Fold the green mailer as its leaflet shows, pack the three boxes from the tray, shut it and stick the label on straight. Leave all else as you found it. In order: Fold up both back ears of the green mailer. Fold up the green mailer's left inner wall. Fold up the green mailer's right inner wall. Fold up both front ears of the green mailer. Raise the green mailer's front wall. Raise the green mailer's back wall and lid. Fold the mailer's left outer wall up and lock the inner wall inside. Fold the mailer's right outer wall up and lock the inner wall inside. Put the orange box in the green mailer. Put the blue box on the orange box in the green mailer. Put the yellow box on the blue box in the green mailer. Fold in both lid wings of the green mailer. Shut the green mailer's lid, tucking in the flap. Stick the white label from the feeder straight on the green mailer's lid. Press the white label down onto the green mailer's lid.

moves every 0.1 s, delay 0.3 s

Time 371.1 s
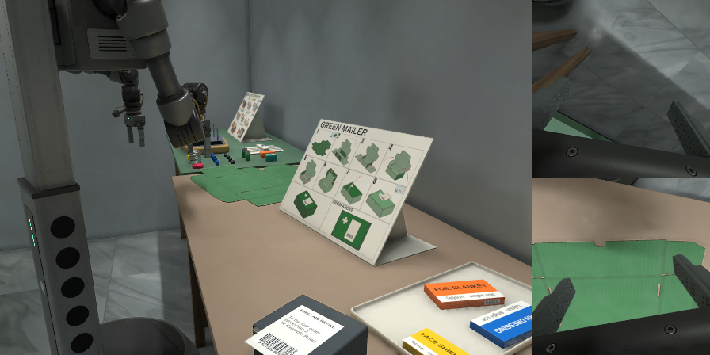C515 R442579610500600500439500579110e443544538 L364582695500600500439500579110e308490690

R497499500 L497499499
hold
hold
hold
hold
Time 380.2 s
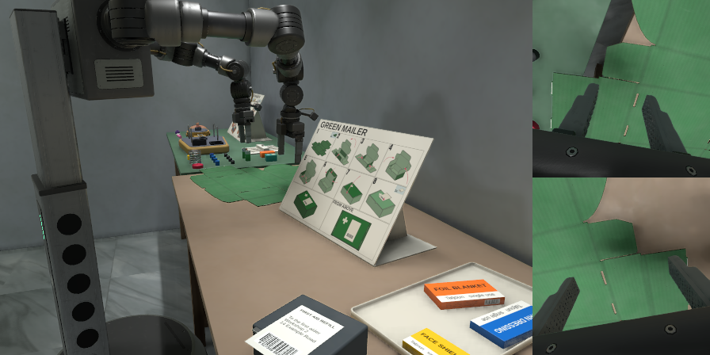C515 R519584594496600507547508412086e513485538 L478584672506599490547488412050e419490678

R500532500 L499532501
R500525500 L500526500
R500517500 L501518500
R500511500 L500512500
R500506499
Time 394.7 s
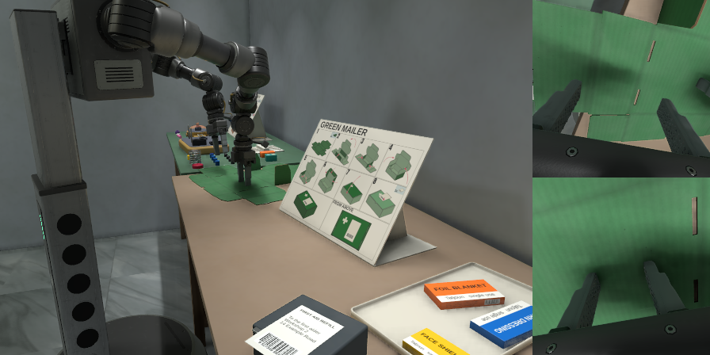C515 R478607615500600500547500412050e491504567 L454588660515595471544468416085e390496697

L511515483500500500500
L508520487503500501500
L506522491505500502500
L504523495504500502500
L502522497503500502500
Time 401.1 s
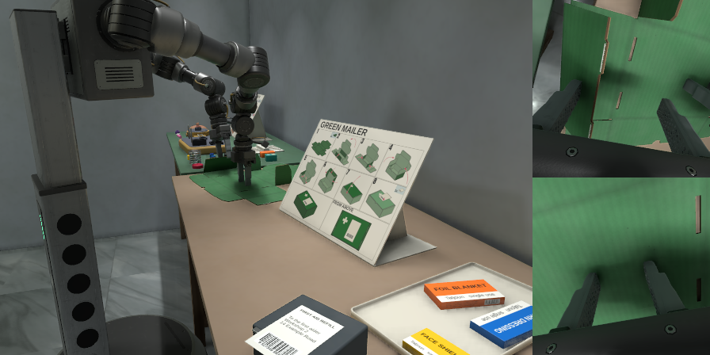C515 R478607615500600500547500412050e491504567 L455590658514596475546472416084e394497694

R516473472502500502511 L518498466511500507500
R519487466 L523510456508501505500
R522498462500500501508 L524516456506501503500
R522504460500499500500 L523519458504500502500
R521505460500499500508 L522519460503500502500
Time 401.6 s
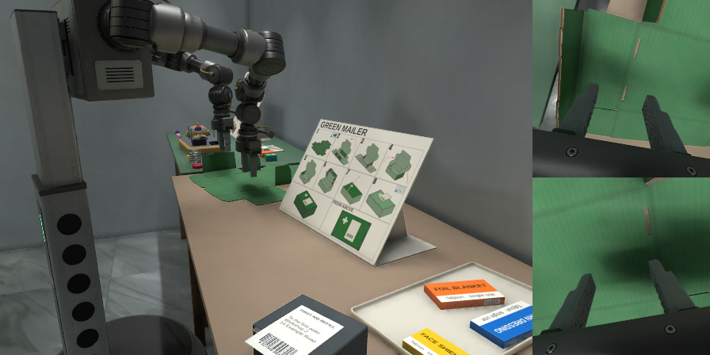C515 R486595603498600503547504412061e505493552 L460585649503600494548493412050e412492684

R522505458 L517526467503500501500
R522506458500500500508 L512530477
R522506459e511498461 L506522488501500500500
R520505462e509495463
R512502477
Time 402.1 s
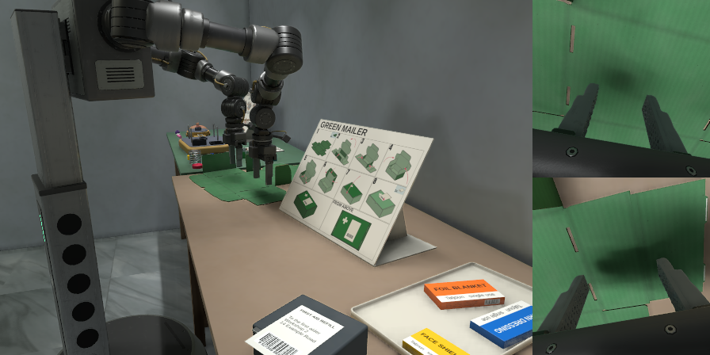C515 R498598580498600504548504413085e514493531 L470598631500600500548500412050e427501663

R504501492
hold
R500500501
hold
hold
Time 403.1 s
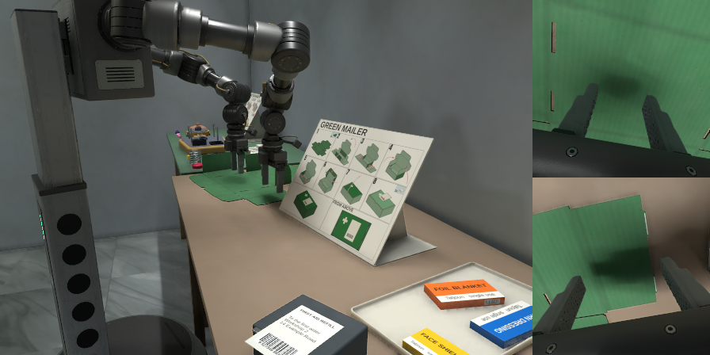C515 R503599570498600503548504413085e516492521 L471600630500600500548500412050e428503662

hold
R500513499 L499511499
R500524499 L499521499
R499523499 L499520500
R500514500 L501512500
R500506500 L500509499
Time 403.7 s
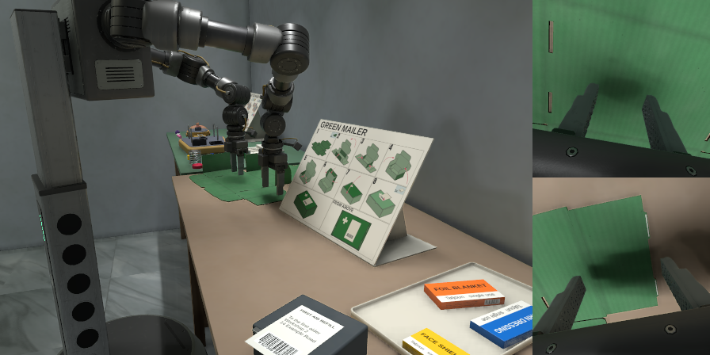C515 R503604570498600503548504413085e515496521 L470604629499600500548500412050e427506660

R499502500 L499509499
R498501502
R497501505 L499507500
R497501507
R497501508501500501500
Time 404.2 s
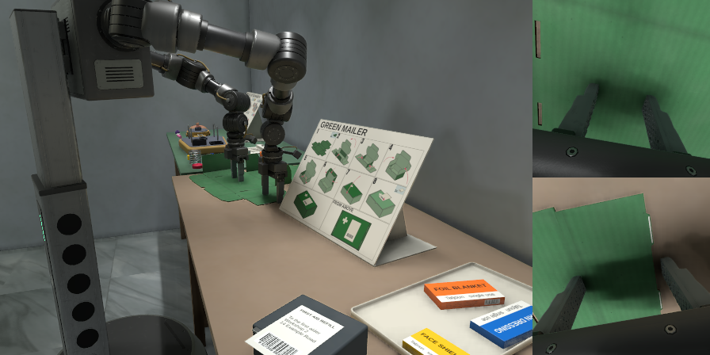C515 R503608570498600503548504413085e515498522 L471607629500600500548500412050e427508659

hold
R499500504
R499497504
R499492504
R499489505
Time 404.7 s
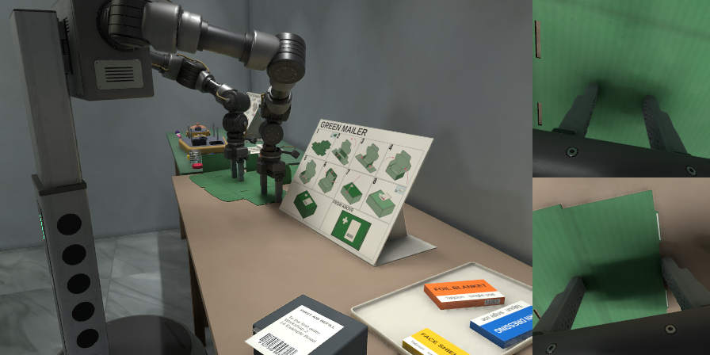C515 R502608571498600503548503412086e514498524 L471608629500600500548500412050e427508659

R498488505502500501500
R498487506503500502500
R498486507504500503500
R497485509505500503500
R496484511507500504500
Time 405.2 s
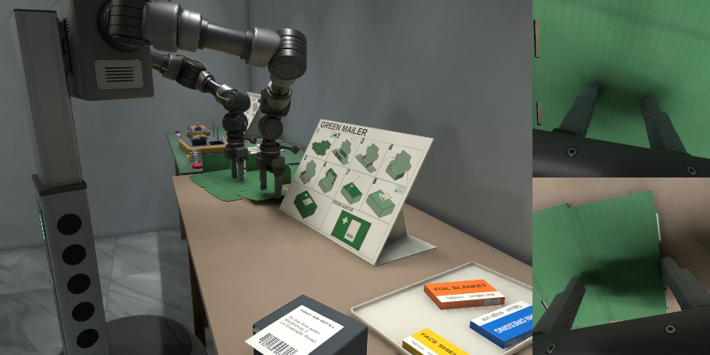C515 R502602572497600504548505413086e515495522 L471607630500600500548500412050e427508659

R494482514508500504500
R493482516509500505500e503491489 L500507499
R491482519510500506500
R489484522511500506500
R488487525512500506500
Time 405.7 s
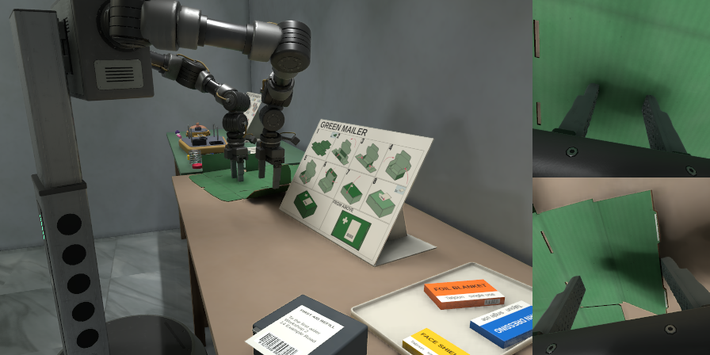C515 R500594576492599515547517413086e517491517 L471607630500600500548500412050e427508659

R488490524511500507500
R489495524510500506500
R489502523508500504500
R489509521
R491514519500500500500
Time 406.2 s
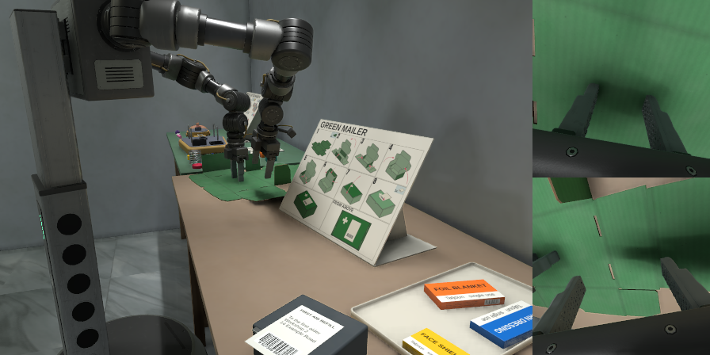C515 R493587588482593533544538419085e517492513 L471607629500600500548500412050e427508659

R494519514497500499500
R496523510496500498500
R497524506496500498500
R499521504497500498500
R500513502
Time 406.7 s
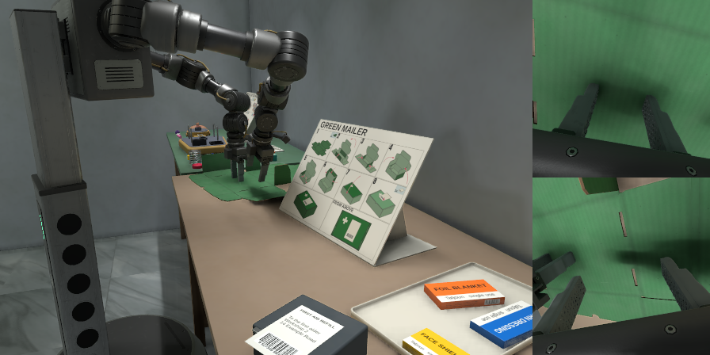C515 R488595597481593533544537419085e514499523 L471607629500600500548500412050e427508659

hold
hold
hold
hold
hold
R502501501
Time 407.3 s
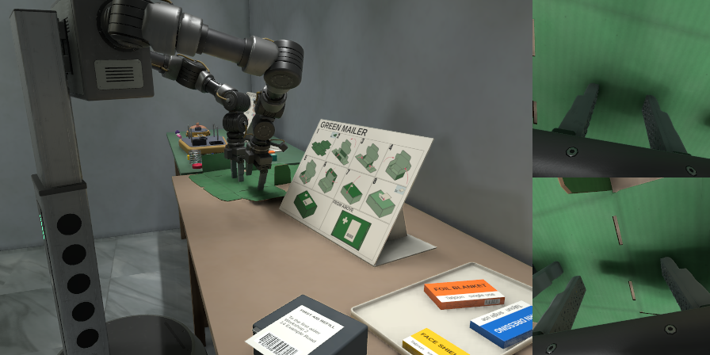C515 R488601598483594530545535418085e513502526 L471608629500600500548500412050e427508659

Re500497504
R501501501
hold
hold
R509493485494500497500
R518487469488500494500
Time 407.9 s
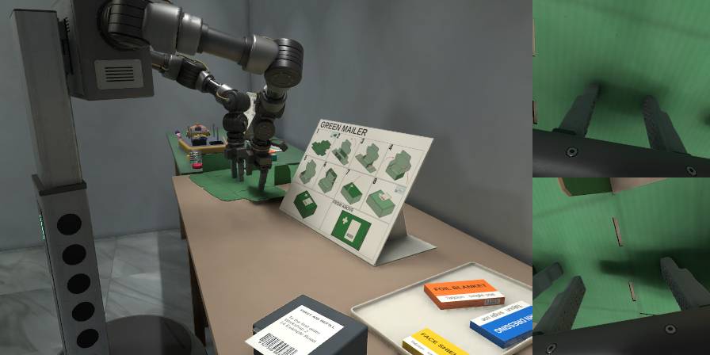C515 R488601598483594530545535418085e513501527 L471608629500600500548500412050e427508659

R523489461488500494500
R523496459490500495500
R524499458492500496500
R522502461493500496500
R516511472495500497500
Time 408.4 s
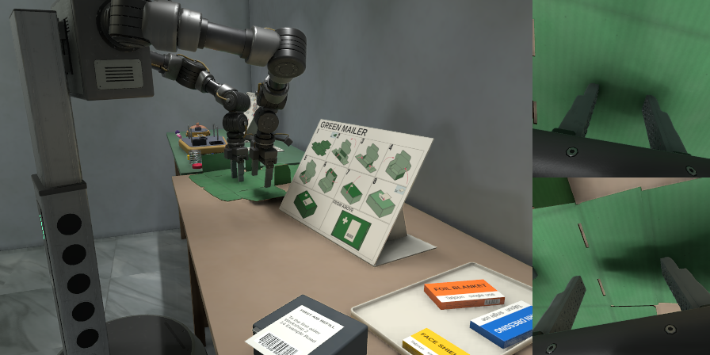C515 R496597583491598515547518414085e516494523 L471608629500600500548500412050e427508659

R508520487497500499500e499506500
R503523498498500500500e497510508
R500519503e496513509
R497512506
R496503508
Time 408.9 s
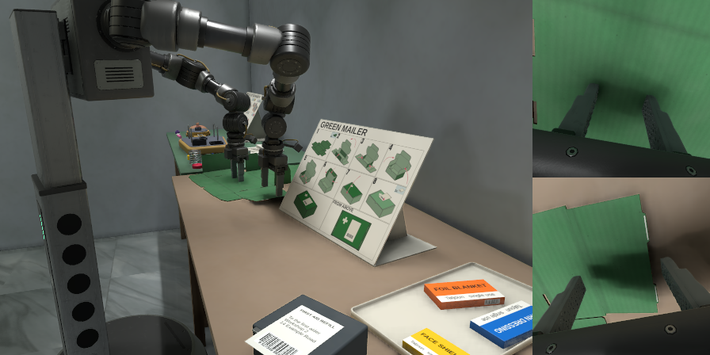C515 R503603571495600508548509413085e516495519 L471607629500600500548500412050e427508659

R497496507
R499492505
R499489505501500500500
R498488506
R497487507502500501500
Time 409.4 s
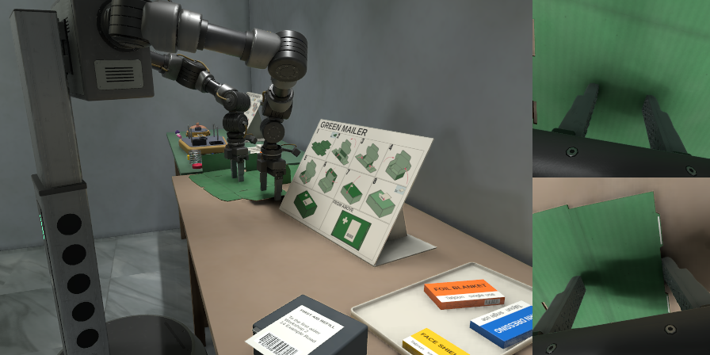C515 R502605573495600507548508413086e515497522 L471608629500600500548500412050e427508659

R496486509503500502500
R495484512505500503500
R493483515507500504500
R491482519510500506500
R490483521511500506500
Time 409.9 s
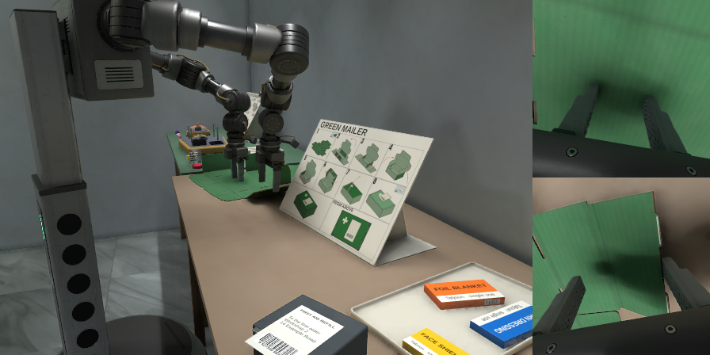C515 R500597576494599511547513413086e516492520 L471608629500600500548500412050e427508659

R489486523512500506500
R488490525512500507500
R487497526511500507500
R487503525508500505500e497511507
R488510523503500502500e496509517
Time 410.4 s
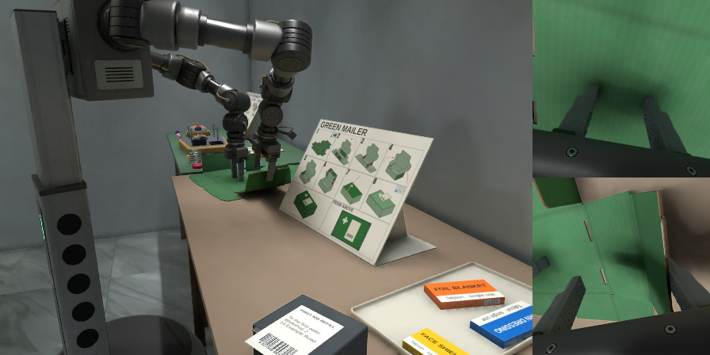C515 R494589587484594530545534417085e517492514 L471607629500600500548500412050e427508659

R491516520499500499500
R493521515497500498500
R494524512496500498500
R501501501500500500500 L501501501
hold
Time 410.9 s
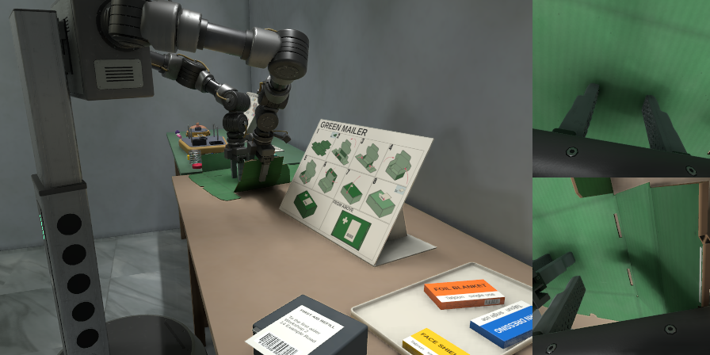C515 R489594596482593533544537419086e515497522 L470607630500600500548500412050e427508659

L501501500
hold
hold
hold
hold
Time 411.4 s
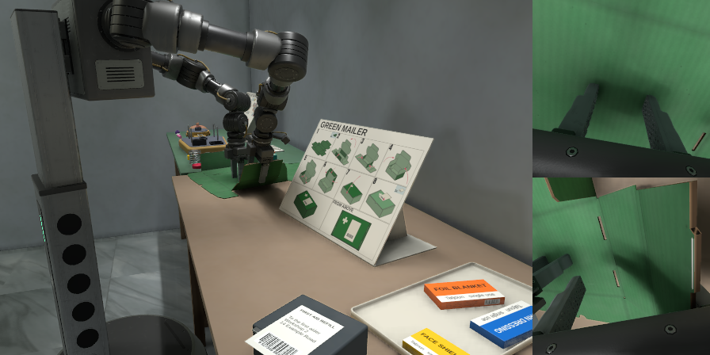C515 R489594596482593533544537419085e515497522 L471607630500600500548500412050e427508659

hold
hold
hold
hold
R503498495501500501482 L500503500
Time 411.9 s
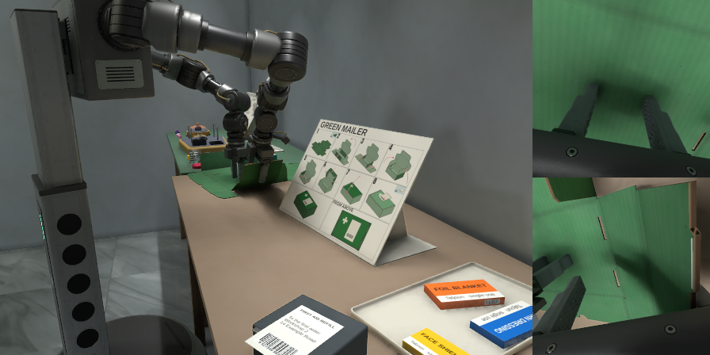C515 R489594597482593533544537419085e515497522 L471607630500600500548500412050e427508659

R506495490502500501464 L499505500500501500500
R508494488503500501500
R507494488503500502460
R507494488503500502460
R507494489502500502460
R507495488502500501460
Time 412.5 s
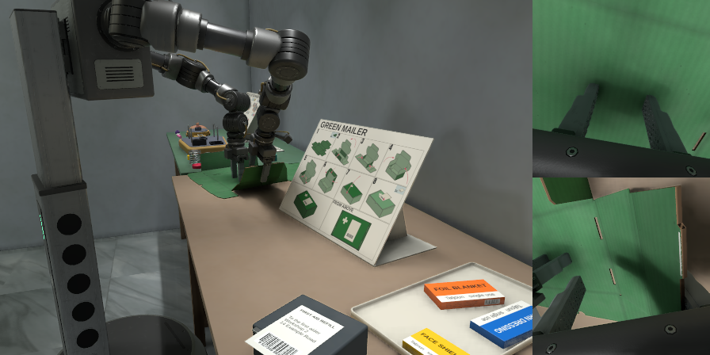C515 R492592592481591536544541420085e516496514 L471607630500600500548500412050e427508659

R506495489503500501460
R504497493502501501469
hold
hold
R500500502500500500486
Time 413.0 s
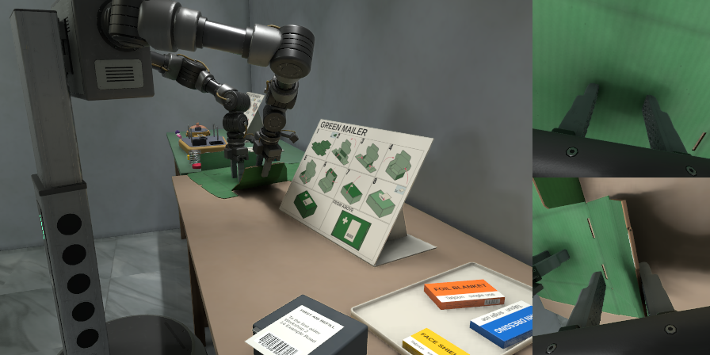C515 R495588586478589541542546422024e517495505 L471607630500600500548500412050e427508659

hold
R501501500
hold
hold
hold
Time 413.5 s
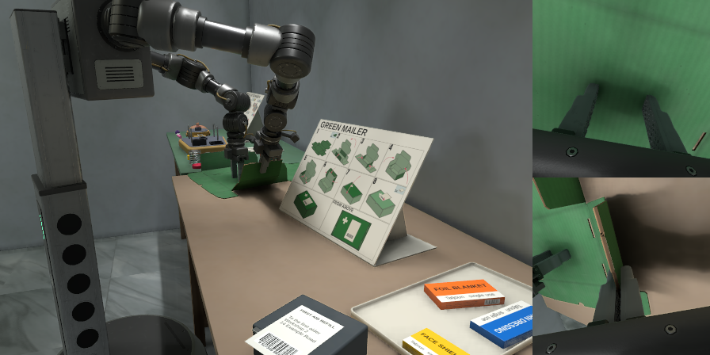C515 R495588586478589541542546422002e517495505 L471607630500600500547500412050e427508659

R502504497493500497500 L500499501
R504509494487500494500 L499493501
R505510493485499493500e500491533 L500492501
R504510491485499492500e499490534
R505510489485500492500
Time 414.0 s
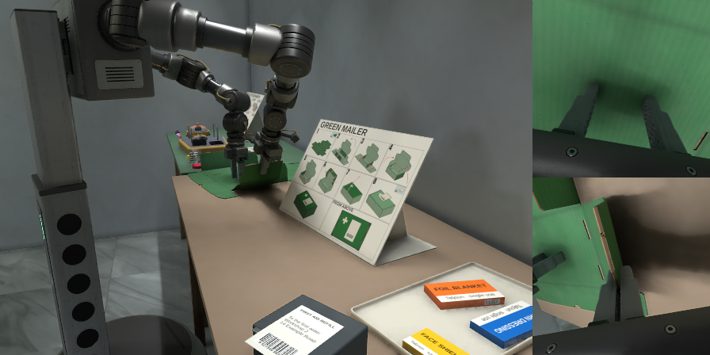C515 R496590585482593533543538418002e517494509 L471606630500600500547500412050e427507660

R506509488484500492500
R506509489485500493500
R506509489485500493500
R505508490485500492500
R504507490485500492500
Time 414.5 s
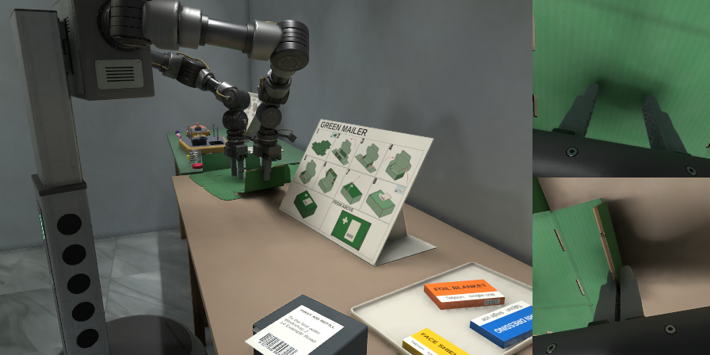C515 R499595579496600508547509412002e516491526 L471605630500600500547500412050e427506660

R504507492485500493500
R503506493484500493500 L500501500
R502505496485500492500 L500504500
R500505499485499492500 L500508500
R499505500485499493500 L500509500
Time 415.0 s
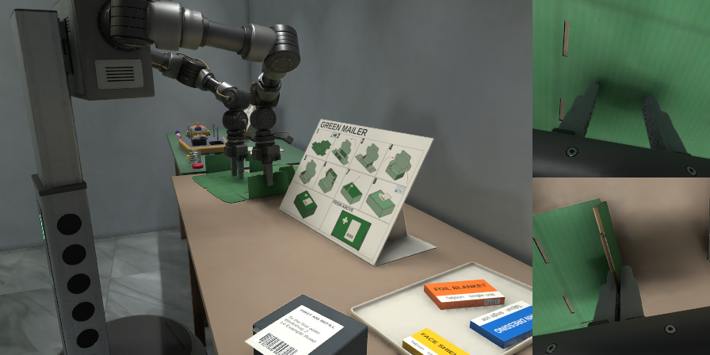C515 R501599575510598481546478414002e509492544 L471605630500600500547500412050e427506660

R499504501487500494513 L500508500
R498504503497500499500 L500507500
R497505505507499504531
R497506508512499507500 L500508500
R496505511514500508528
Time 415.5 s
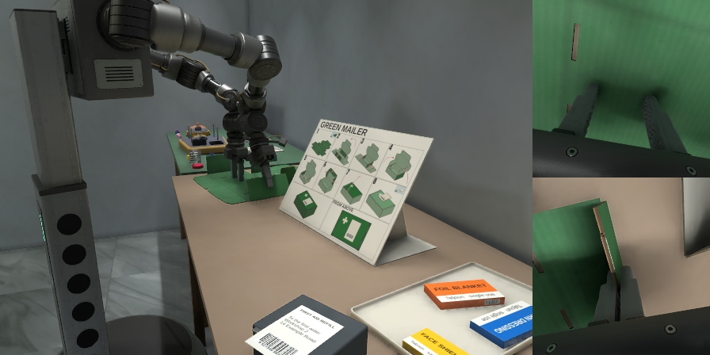C515 R501600575521590461542456421008e498497560 L471607630500600500547500412050e427508659

R494502514515500508500
R493501515516500509516
R492500517517500509500e516496469
R493499516517500509506
R493499515516500510500
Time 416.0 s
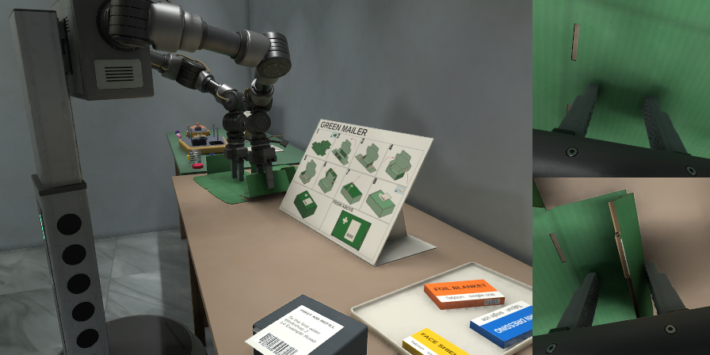C515 R498601580508598485547483413064e507496546 L471608630500600500547500412050e427508659

R494499514516500510500
R495500512517500509500
R496501509516500509500
R497503507514500508500
R498505506511500506500
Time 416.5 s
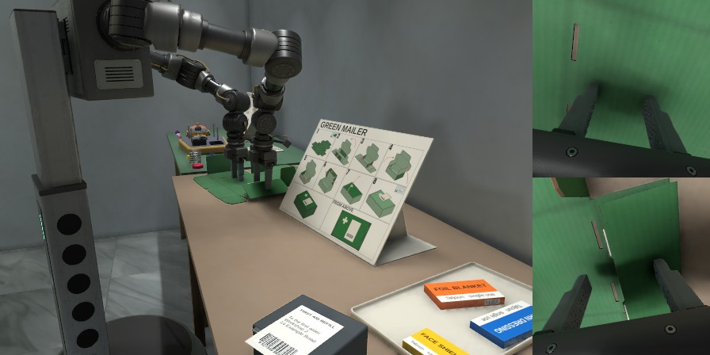C515 R494600587492599514547516413071e514497529 L471607630500600500547500412050e427508659

R499504504507500503500
hold
hold
R502488498500500501513
R504475493499501501515
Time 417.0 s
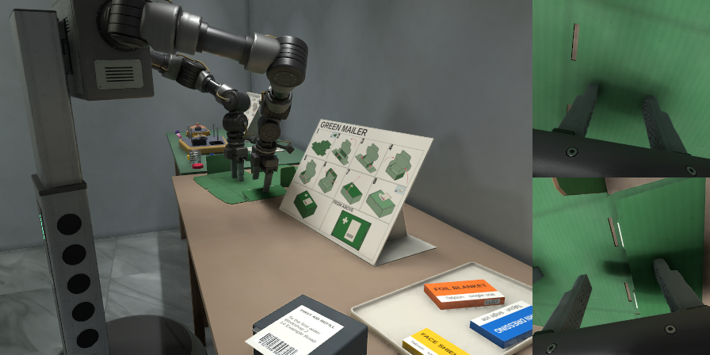C515 R493601589485594530545534417071e515501518 L471607630500600500547500412050e427508659

R510472483497501499500
R513476476494500497500e506474490
R514475474491500496500e505470497
R508473477489500495484 L498505501
R491481477490500496500 L489490501499500500500
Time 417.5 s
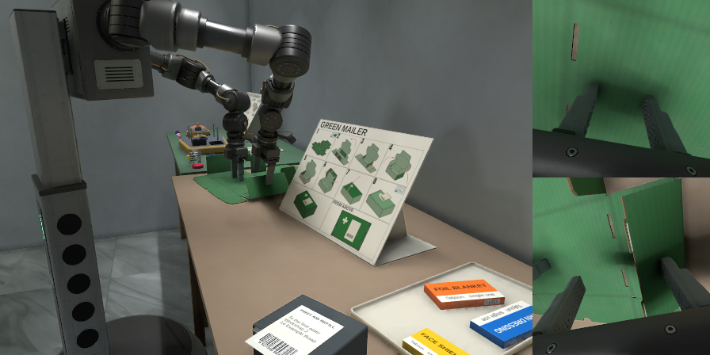C515 R496590582487596526545529416086e517492513 L471607630500600500547500412050e427508659

R473493476493500497469 L478475502498501499500
R462500475495500497500 L467472503
R458504475495500497480e499505511 L456480503
R463515482496500498500e496513519 L452486502
R470527491496500499500 L452490505
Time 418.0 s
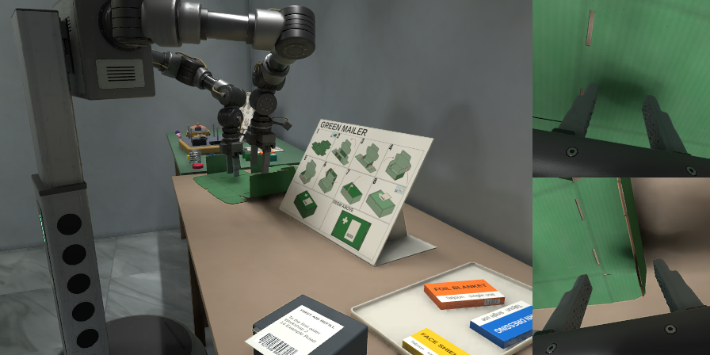C515 R489583570494599512546514412056e518484514 L462600631501600498546498411050e422504669

R480538497497500499500 L457496513498500500500
R489541500 L463501520497500500500
R495527500 L471510524497500499500
L480517524497500498500
R500501500500500500500 L489513516
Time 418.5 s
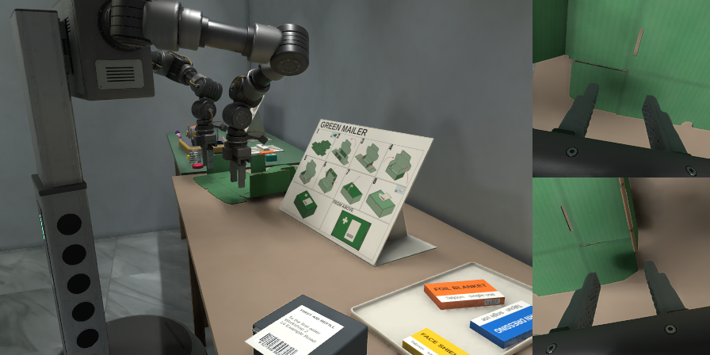C515 R475598565496600507546508412050e515497522 L439596636502600496546496411050e406503685

L496505506499500500500
hold
R501500499
hold
L500500500
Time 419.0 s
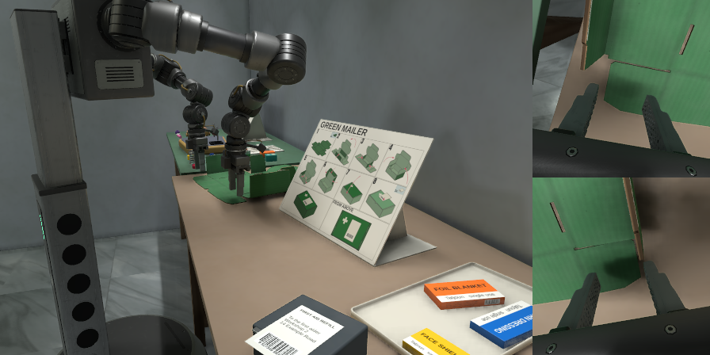C515 R474600565496600506546507412050e514499523 L433600643504600493546492412050e396506691

R498499500
hold
hold
hold
R499511500 L499511500
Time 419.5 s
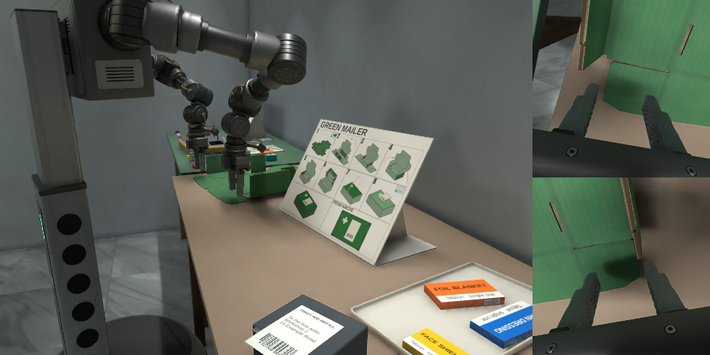C515 R474600564496600506546507412050e514499523 L433600643504600493546492412050e396506691

R499520500 L498520500e499510496
R499520500 L498520500
R500512500 L500512500
R498506502 L501506497
R497501504 L502502495
R496501507 L503502492
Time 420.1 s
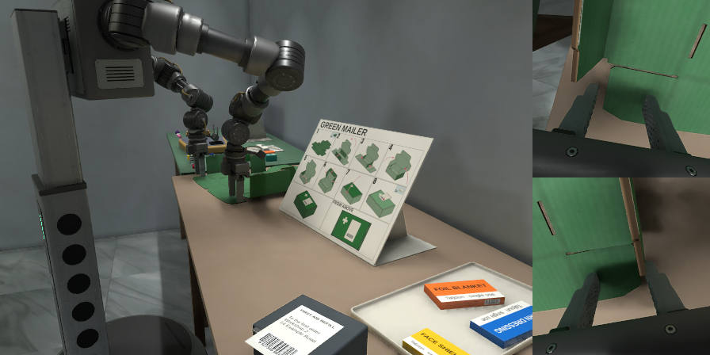C515 R474607565496600506546507412050e513504522 L433607643503600493546492412050e396509689

R497501506 L504502491
R498501505
R499500503 L503501495498499499500
R499494503504500502500 L503495495495499497500
R499486503508500504500 L503488494491500495500
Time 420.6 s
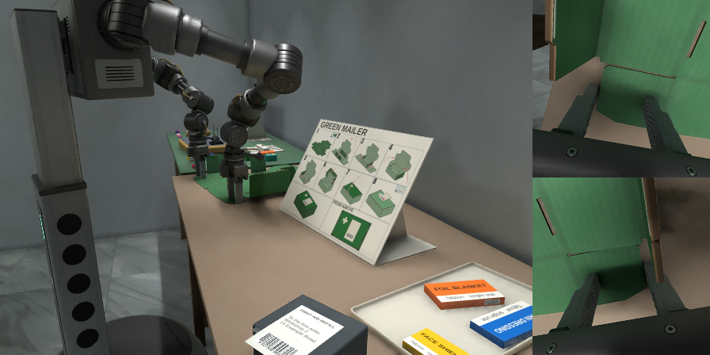C515 R473608566497600506546507412050e512505525 L433608641503600495546494412051e398510687

R498478505513500507500e510487463 L503479493487500493500
R495474508516500509500e508489455 L504473491483500492500
R492472513518500510500e505493453 L506471487482500491500
R491472517518500509500e501498458 L509472483482500490500
R490475522517500509500e499501469 L512475478483500491500
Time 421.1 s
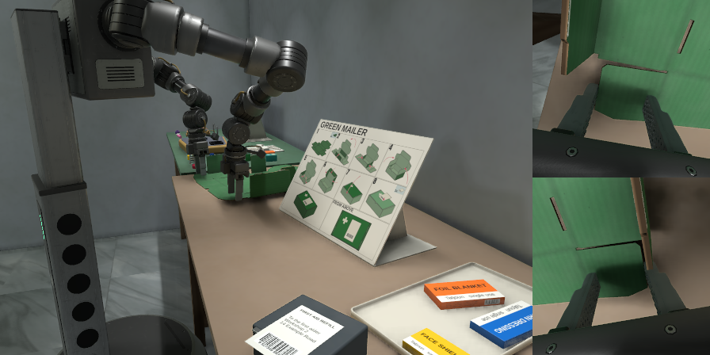C515 R473601567491598517545520413051e515501512 L434602640509598483546480413051e388507694

R488480525515499508500 L514480475485500492500
R487488527 L515489473
R486497528502500501500 L515497472
R486504529499500500500 L516505471500501501500
R487510527496500499500 L515512473503500502500
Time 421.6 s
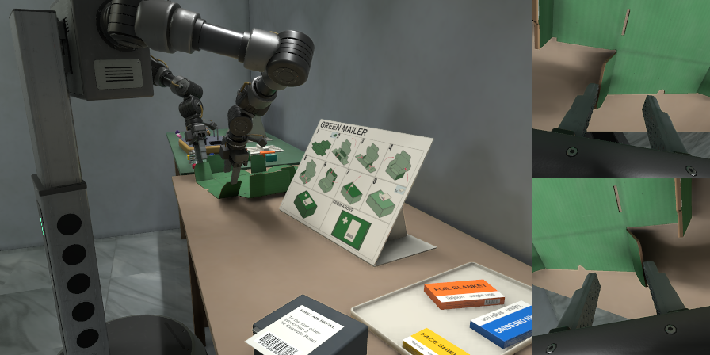C515 R468588575478588542541548422050e516500500 L438588632523588459541453422050e380505698

R488516524495500498500 L513517476504500502500
R489515522495500498500 L512514479505500502500e531506480
R490518515495500497500 L507518484506500503500
R493521510495500497500 L505521488506500503500
R497522506496500497500e491508522 L503521493504500502500
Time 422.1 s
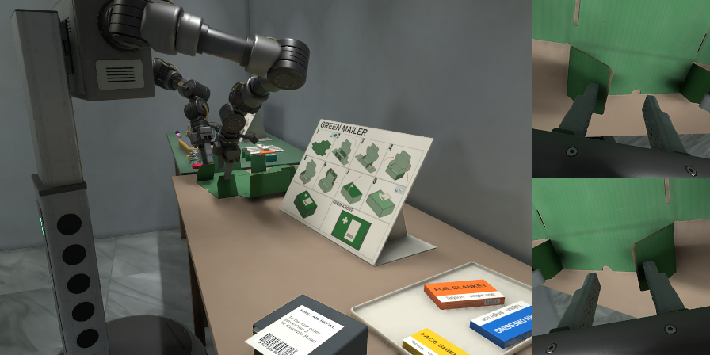C515 R461591589480591537542542420050e513503522 L446592618520590462542457420050e396510689

R499520504497500498500e492508515 L502519496503500501500
R499515502 L501516498
R499510501 L500511499
R499506500500500500500 L500506500
hold
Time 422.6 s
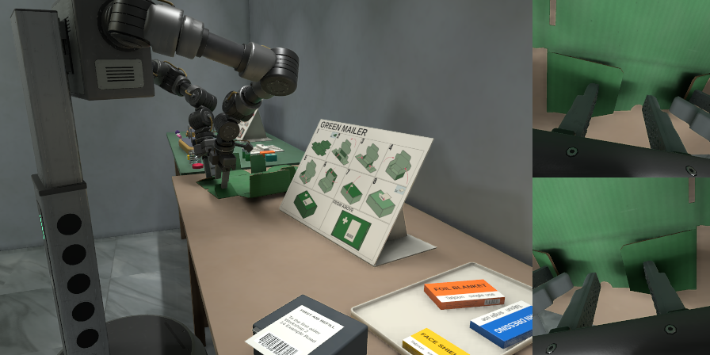C515 R459602594484594530544534417050e509508532 L448602613516594469544466417050e403515681

hold
hold
R503488494 L497490507
R507475486500501500500 L493476514500500501500
R512470478498501499500 L489470522502500501500
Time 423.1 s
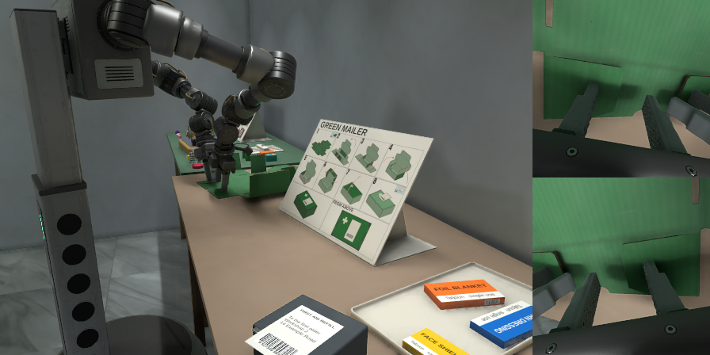C515 R458603594484594530544534417050e508509533 L448603613516594470544466417050e403515681

R513473473494500498500 L486472526505501503500
R513471473491500496500 L486470527509500505500
R512469476489502495505e505460514 L490469524510498506497
R509477484490510497500 L501478515507490506500
R505488493493519499510 L512489505503482506500
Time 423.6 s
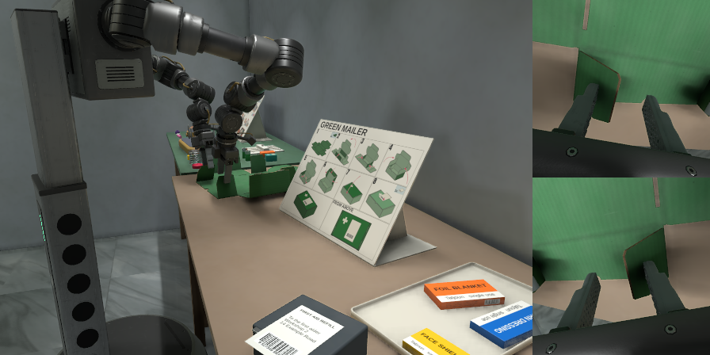C515 R463591584487596525544528415050e514496528 L443591623513596475544472415050e401503688

R502497498495524500500 L518496500500477505500
R501500499496525500505 L521499499498475505497e512499491
R501501500496526501500 L521500498498474504500e512499491
R501500500497526501505 L521500498498474504500
R500500499497526501500 L520501498498474504500
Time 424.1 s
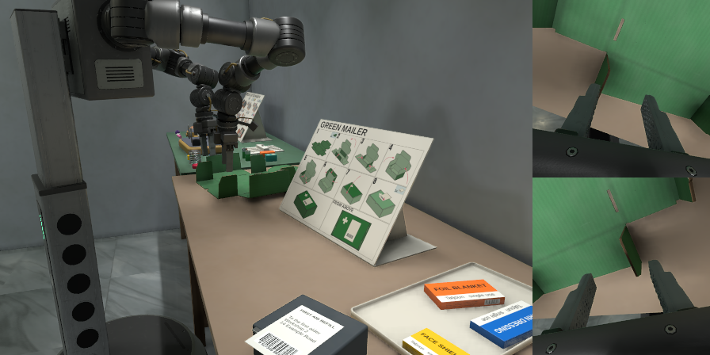C515 R467583578495599514518515403065e514488535 L447583628508598485569483429044e408497685

R500501498497527501505 L521502497498474504496
R501501498497527501500 L521503496498474504500
R501501498497526501505e496497509 L522505494498474504500
R500501498496526501500 L523508491498474503500
R500501498496526501505 L523510489498474503496
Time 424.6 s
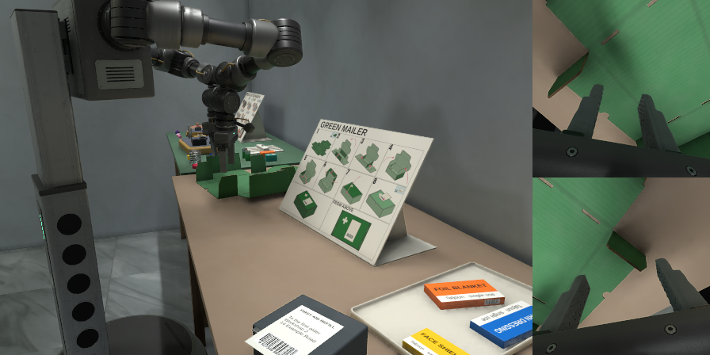C515 R467583577499600510469509405075e512488538 L458584627508598484595488471040e414499680

R500501498497527501500 L523512486498474504500
R500501498497527501505 L524513484498474504500
R500501497497526501500 L525513484499474504500
R500501498497524501500 L523513485499476503500
R500501499498515500500 L514507491499486502500
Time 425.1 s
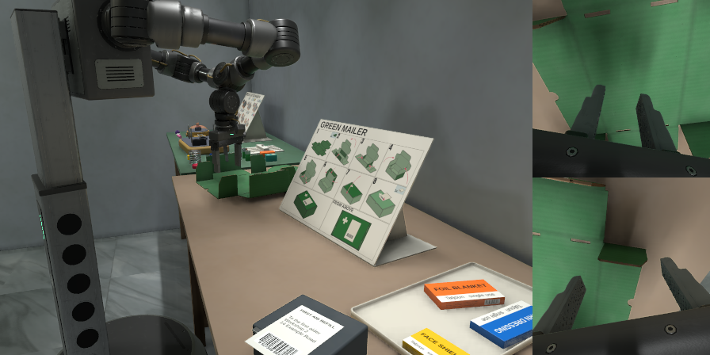C515 R467583577500600504428503431090e511488541 L471589621508598484598496520036e422505668

L504503497499495500497
hold
hold
hold
hold
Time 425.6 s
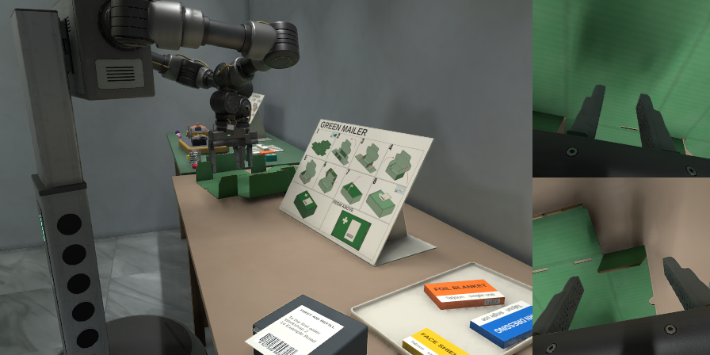C515 R468584576500600500411500454090e511489542 L479593616508598484588500547036e426508661

hold
hold
hold
R499514500 L499518500
R499528500 L499535500
